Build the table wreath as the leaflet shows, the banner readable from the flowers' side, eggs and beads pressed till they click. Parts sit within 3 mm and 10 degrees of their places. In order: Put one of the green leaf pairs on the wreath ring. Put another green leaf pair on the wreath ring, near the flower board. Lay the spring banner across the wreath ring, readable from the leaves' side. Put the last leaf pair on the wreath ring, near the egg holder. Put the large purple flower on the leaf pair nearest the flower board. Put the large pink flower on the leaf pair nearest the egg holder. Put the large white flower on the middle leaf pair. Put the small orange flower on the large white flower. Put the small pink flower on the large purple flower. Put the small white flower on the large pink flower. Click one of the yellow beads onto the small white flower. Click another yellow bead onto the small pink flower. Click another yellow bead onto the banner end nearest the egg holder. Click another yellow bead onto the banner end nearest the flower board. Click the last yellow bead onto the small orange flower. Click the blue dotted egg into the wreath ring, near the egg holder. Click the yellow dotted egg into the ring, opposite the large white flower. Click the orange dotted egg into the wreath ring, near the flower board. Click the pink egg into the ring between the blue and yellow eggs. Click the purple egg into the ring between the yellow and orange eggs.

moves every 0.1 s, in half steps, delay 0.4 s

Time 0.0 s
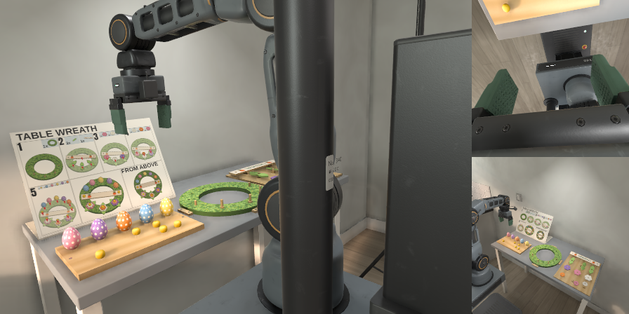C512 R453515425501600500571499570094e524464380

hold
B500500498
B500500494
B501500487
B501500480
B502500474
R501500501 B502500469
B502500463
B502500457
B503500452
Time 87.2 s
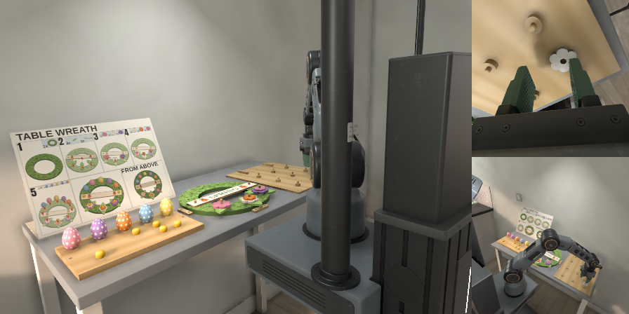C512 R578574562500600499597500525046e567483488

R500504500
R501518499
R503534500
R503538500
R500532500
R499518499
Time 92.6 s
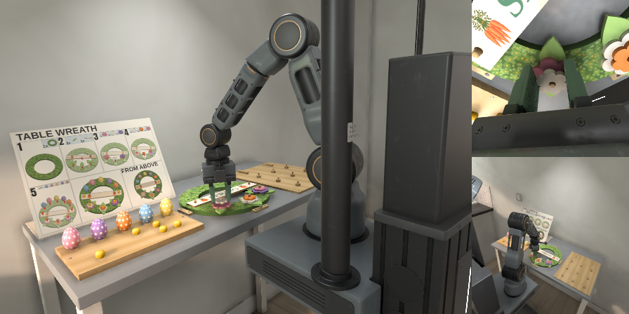C512 R488577480501600501598499518035e539468449

hold
hold
hold
hold
hold
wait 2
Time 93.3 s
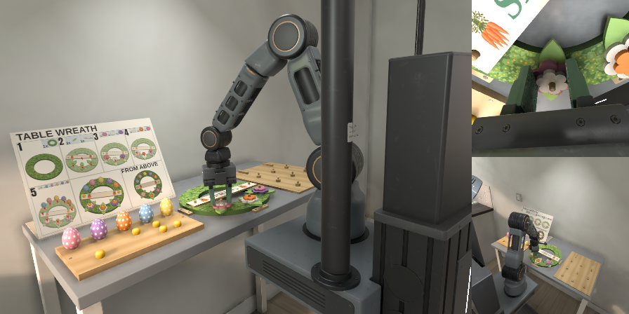C512 R488578480500600501598500518043e539468449

R500478500
R494458495500500500483
R471460467500494500500
R446478438499488499500
R431492422499486499500
R429498417500486500500
R429504417500486500500
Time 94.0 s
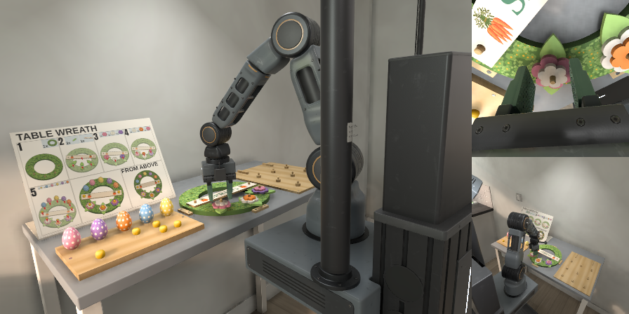C512 R487574480500600501598500518046e541467448

R428506416497484500500
R428506416497484500500
R431508422499486501500
R441508434499488501500
R456504450497490500500
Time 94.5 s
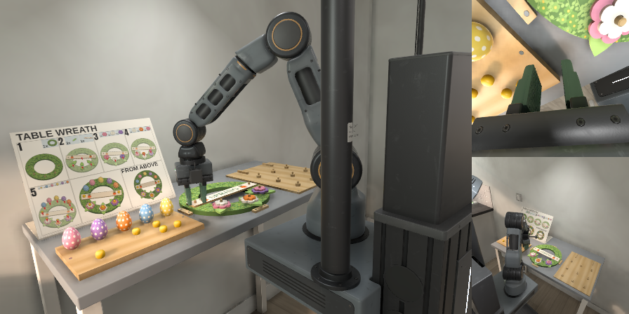C512 R470571460501600502596499529029e534469443

R476502472
hold
hold
hold
R501518501
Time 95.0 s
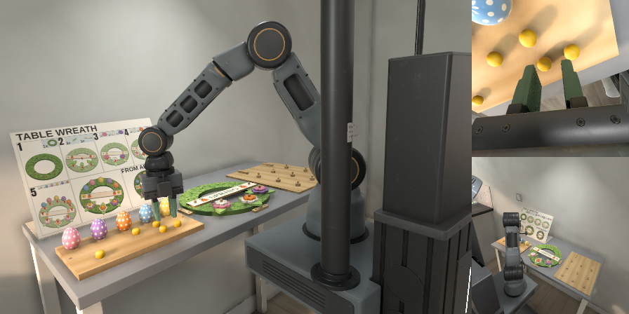C512 R454572442501600501591499541029e522474438

R500536503
R500540503
R500532500
R500518500501500501500
hold
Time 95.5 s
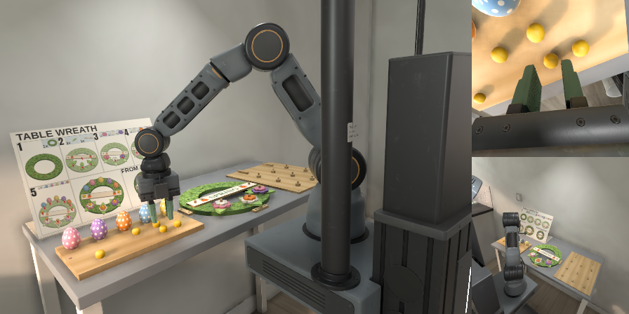C512 R453574441501600500591499541029e521475438

hold
R500500500500500500480
R500500500
hold
hold
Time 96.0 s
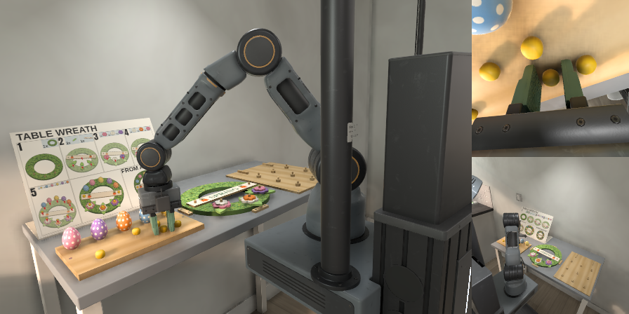C512 R453581441500600501591499541029e517477438

hold
hold
hold
hold
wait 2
R500478500
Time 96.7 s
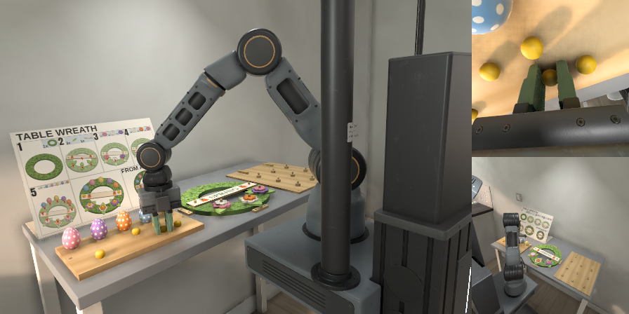C512 R453581441500600501591499541018e517477438

R506458505
R529458530
R556472558
R569484573
R572492576501502499500
R573498577
R575500578
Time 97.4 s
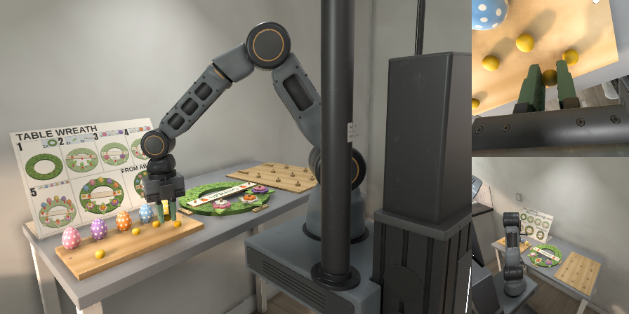C512 R457574445500600500591500542018e522474439

R573500577
R570502574
R559502560
R544502547501502499500
R523500525
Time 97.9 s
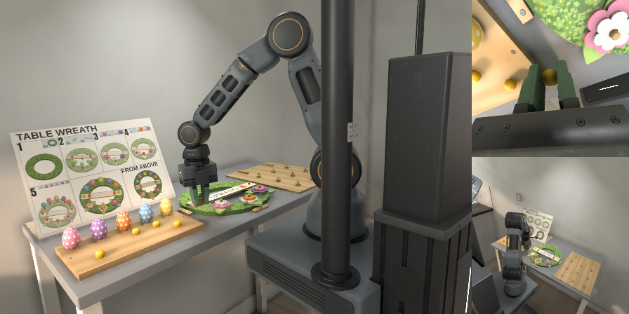C512 R477572465500600500591500541018e536468444

hold
hold
hold
R500506500
R500512500
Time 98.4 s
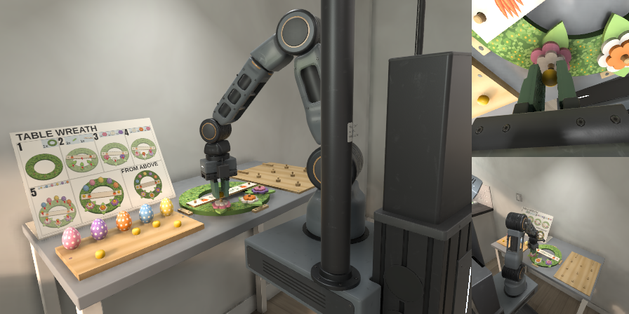C512 R488572477501600501592499540018e543467446

R500516500
R501520501
R501520501
R500518500
R500512500
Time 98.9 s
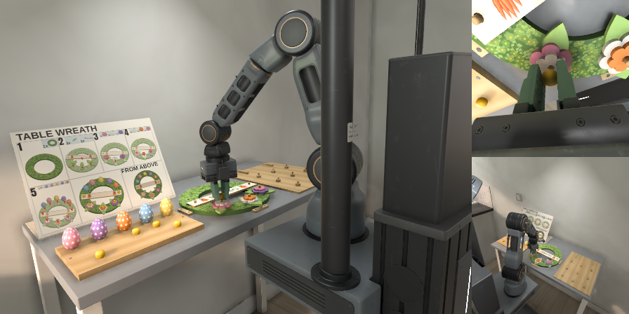C512 R488574477501600501592499540018e542467447

hold
R500510500
hold
hold
R500504500
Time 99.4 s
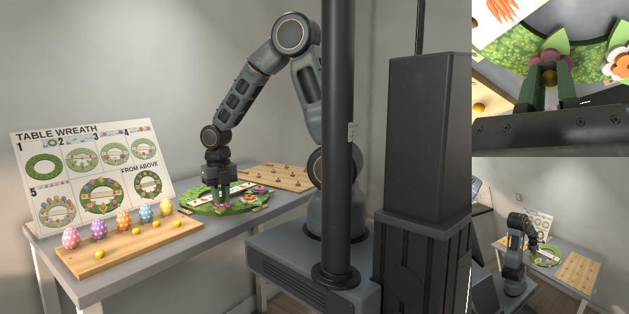C512 R488577477501600501592499540019e540468448

R500500500
R500498500
hold
hold
R500500500500500500511
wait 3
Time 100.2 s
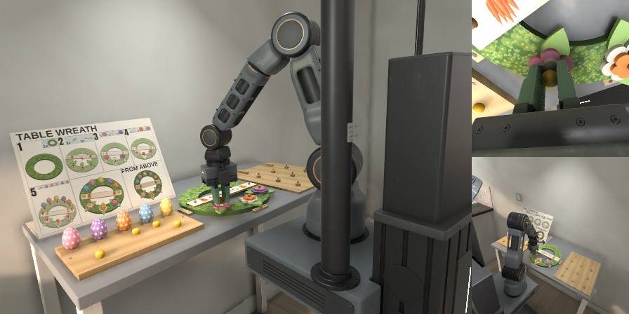C512 R488577477501600501592499540019e540468448

hold
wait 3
R500480500
R494460495
R472462468
R444480440
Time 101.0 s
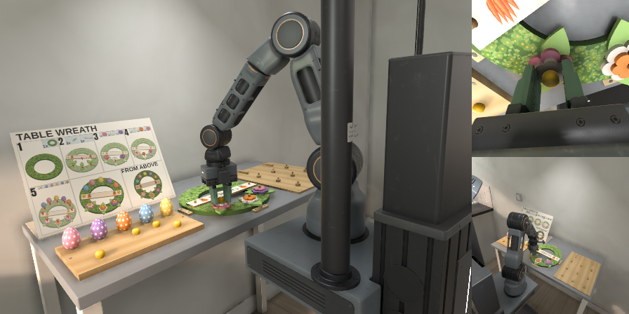C512 R488577477501600501592499540030e540468448

R428496424
R428506422497498500500
R428510422
R430512423
R440510435
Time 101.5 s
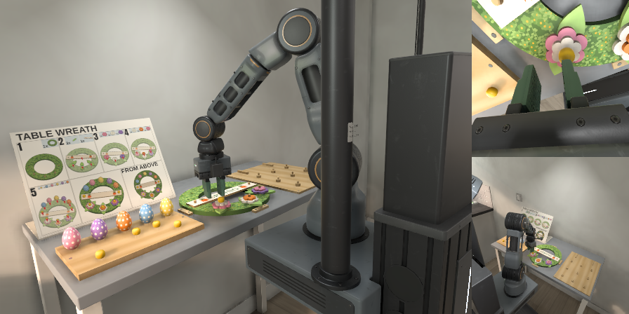C512 R482570471501600501592499540030e542467444

R457506452
R478504474
R491502492
hold
hold
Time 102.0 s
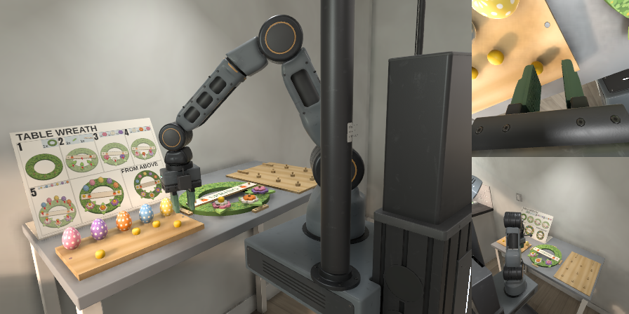C512 R464572451501600501591499541030e529471441

R500520500500498500500
R500538500
R501542499500500500500
R503532500
R501518501
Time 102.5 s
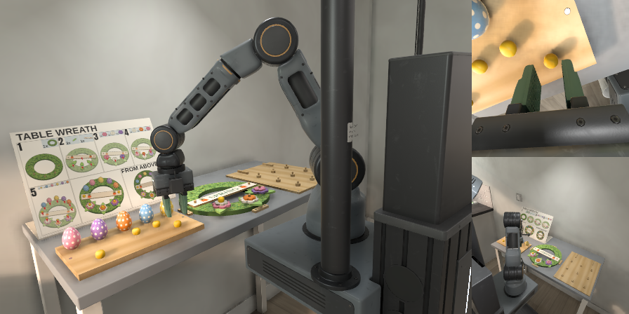C512 R461572448501600500591499541030e527472440

hold
R500500500
R500500500500500500479
R500500500
hold
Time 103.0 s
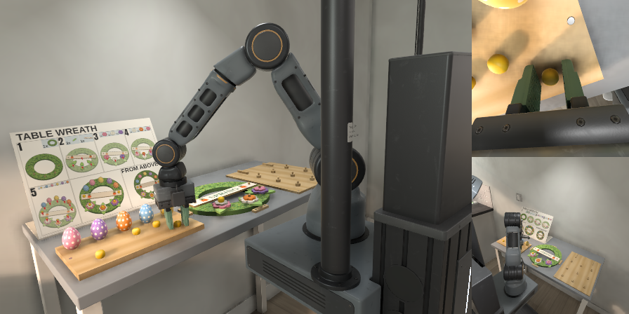C512 R461581448501600500591499541030e522474441

hold
hold
hold
hold
hold
R500478500
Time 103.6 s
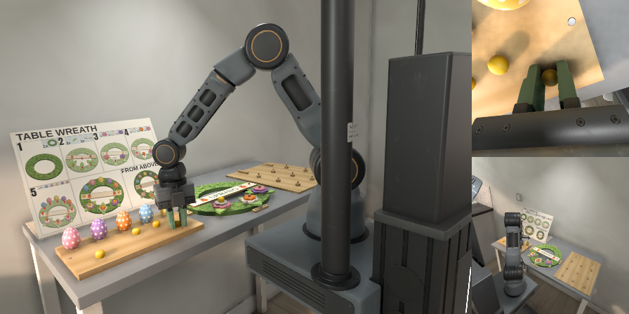C512 R461581448501600500591499541019e522474441

R504458504
R526450527
R550456552
R564470566
R570482571
R573492574
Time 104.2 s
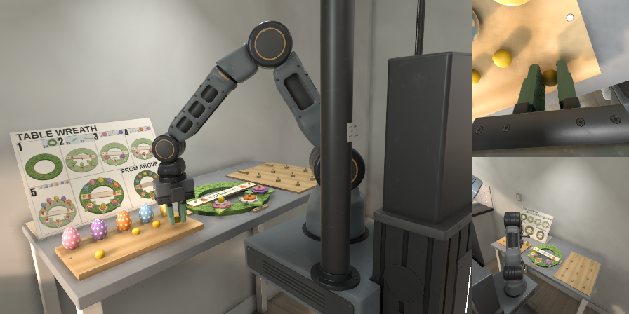C512 R461576448500600500591499541018e525472440

R575496575
R573498577501502499500
R573500577
R575504575
R575506575
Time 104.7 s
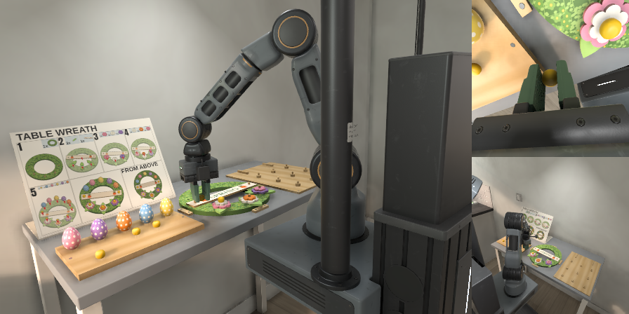C512 R478569465500600500591500541018e540467443

R573506577
R573508577
R575510575
R572512573
R560512562
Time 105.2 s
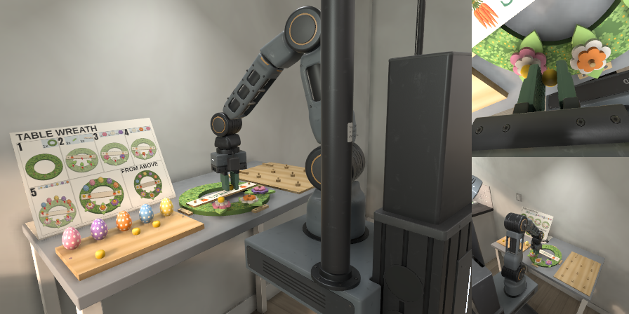C512 R497569485500600500591500540018e548466445

R544510544501502499500
R523506525
hold
hold
R500500500
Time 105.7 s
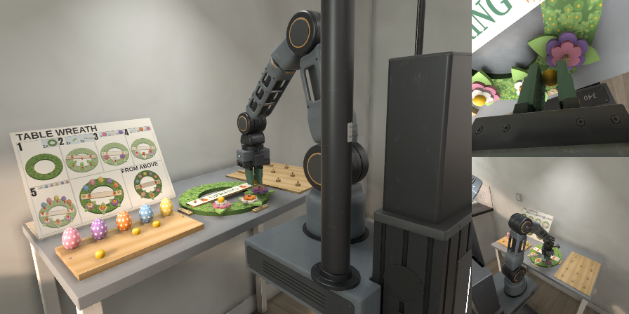C512 R516572504500600500591500540018e550466451

R500502500
R500506497
R498510496
R498514496
R499520499
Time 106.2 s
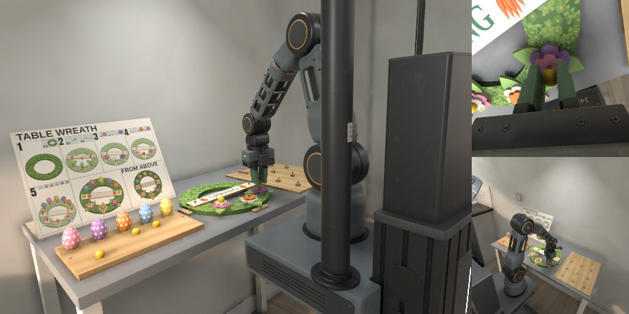C512 R519573507501600500592499540018e550466453

R500520500
R501520499
R501512499
hold
R500510500
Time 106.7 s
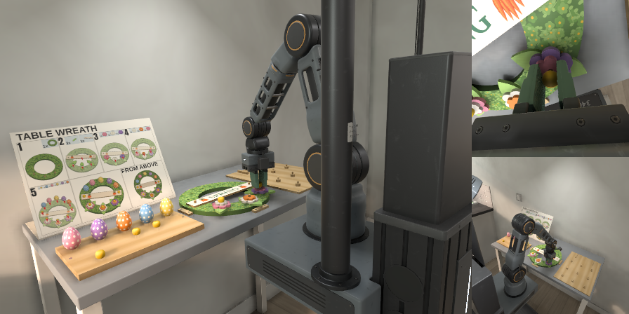C512 R519576506501600500592499540019e549467454

hold
hold
R500504500
R500498500
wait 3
R500484500
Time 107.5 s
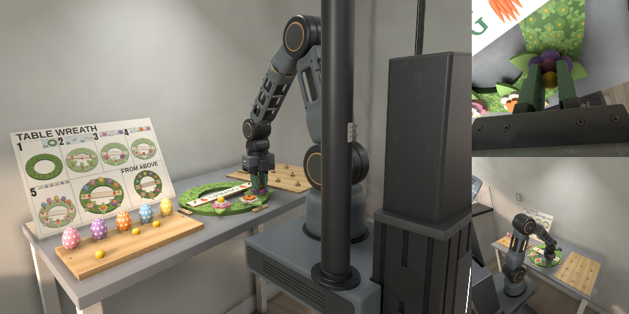C512 R519577506501600500592499540019e549467455

R500472500
R500478500
hold
hold
hold
R499504499
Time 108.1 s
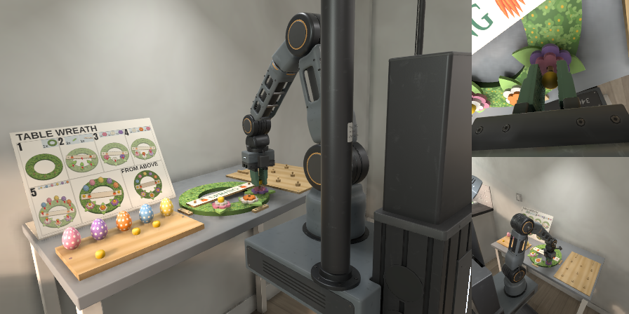C512 R519573506501600500592499540019e550467453

R499510499
R500514500
R501514499
R501514499
R500512500
hold
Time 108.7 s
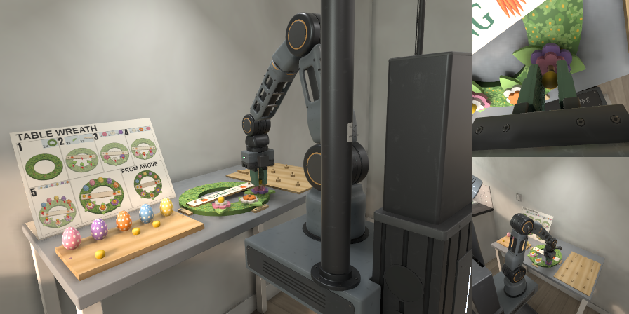C512 R519574506501600500592499540019e550467453

hold
hold
R500500500500500500510
R500500500500500500506
hold
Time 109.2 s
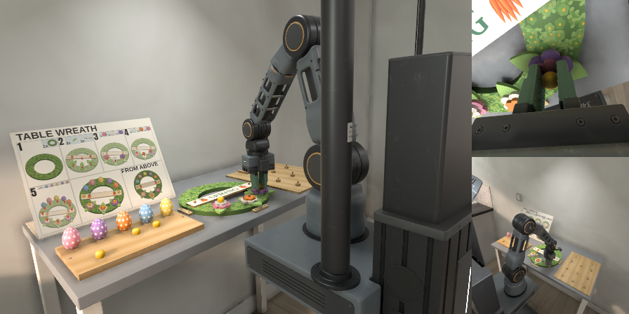C512 R519577506501600500592499540019e549467455

hold
hold
hold
R500492500
R500474500
R501472499500500500488
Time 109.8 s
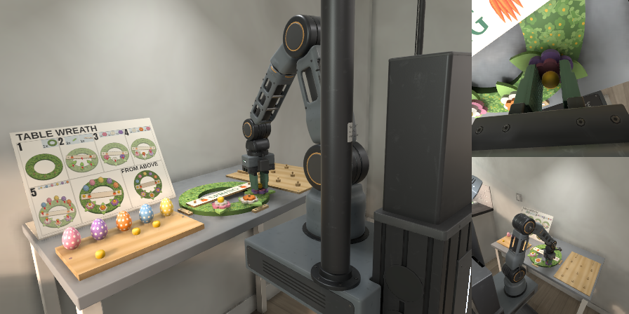C512 R519577506501600500592499540025e549467455

R501486499
hold
R499500501
R500504500
R500510500
R500516500
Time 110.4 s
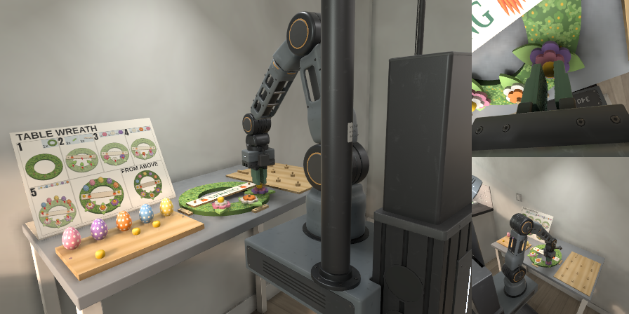C512 R519573506501600500592499540013e551466452

R500520500
R500520500
R500520500
R500520500499500499511
hold
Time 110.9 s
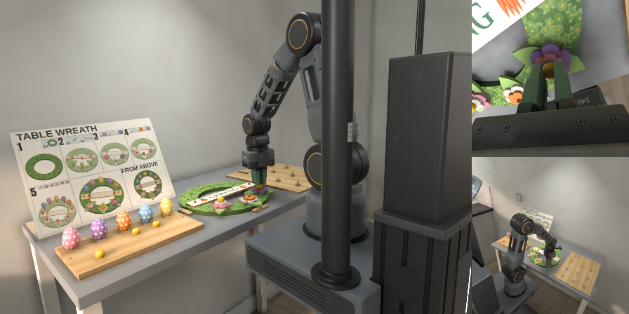C512 R519573506501600500592499540013e550466453

hold
hold
hold
hold
R500498500501500501485
hold
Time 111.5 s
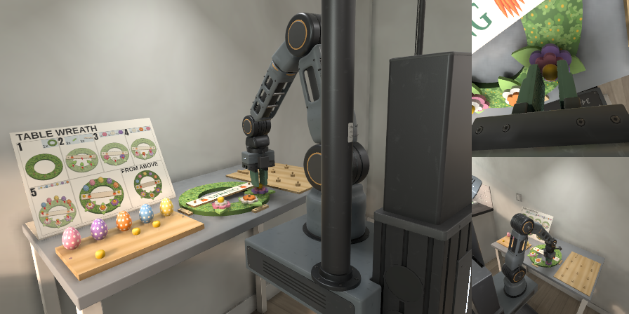C512 R519575506501600500592499540024e550467454

R500500500
hold
hold
hold
hold
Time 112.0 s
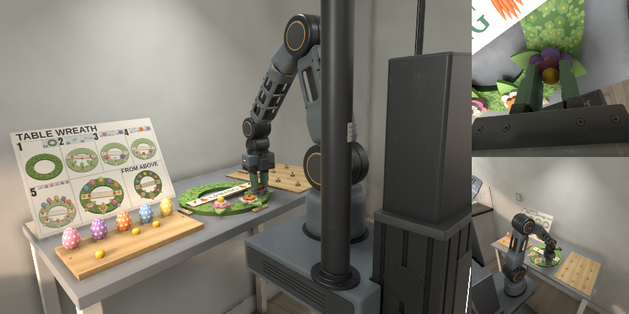C512 R519576506501600501592499540024e549467454

hold
R500498500
hold
hold
hold
hold
R500498500500500500510
R500500500
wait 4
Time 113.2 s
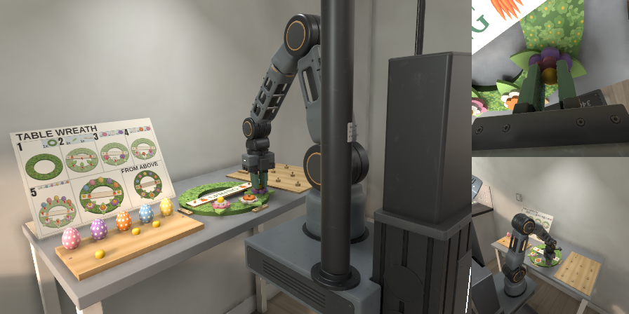C512 R519576506501600500592499540019e549467454

hold
R500478500
R496460496
R467462474500498500500
R436476451499496499500
R422488437500494500500
R421496435499494501500
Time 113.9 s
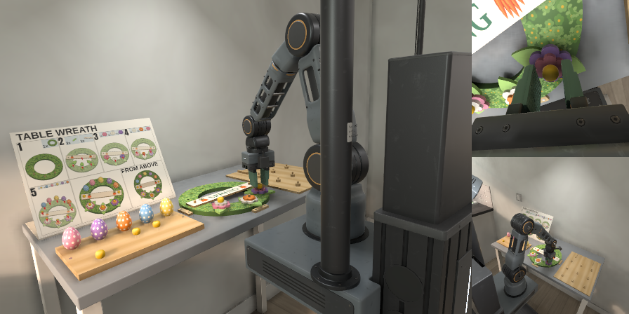C512 R519573506501600501592499540029e550467453

R419500435499494501500
R417502436499494501500
R417504433499494501500
R420506433499496501500
R420506433500496500500
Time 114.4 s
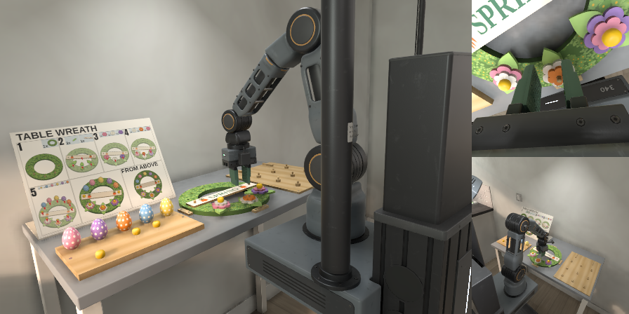C512 R499568490501600501590499544029e548466447

R419506435500494500500
R419506435499494501500
R419508435499494501500
R417508433499494501500
R417508433499494501500
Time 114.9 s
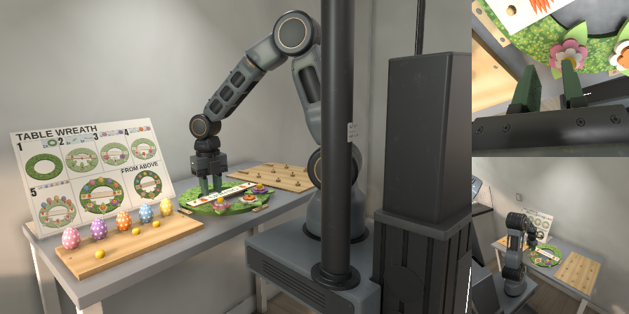C512 R479569474501600501588498548029e541467446

R420508433499494501500
R419508435499494501500
R419508435500494500500
R422506437
R435506447499496501500
